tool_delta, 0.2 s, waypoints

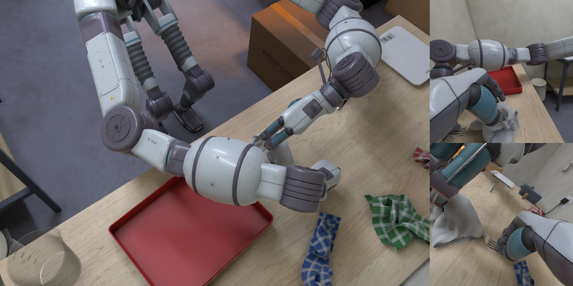R 256 920 384, 1 100 0, 79 0 61, 0, tips 16 56 151, 30 55 152, 4 65 155. L 148 840 517, -46 88 7, 57 24 79, 22, tips 21 -37 153, 30 -79 154, 6 -80 154. Base. Camera 1790, 0 87 50, 100 0 0

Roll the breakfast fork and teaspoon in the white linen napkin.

R499500510500500500500t509529486i498486493m502487494 L498501507500497501501t500500500i500500500m500501500 B500500500
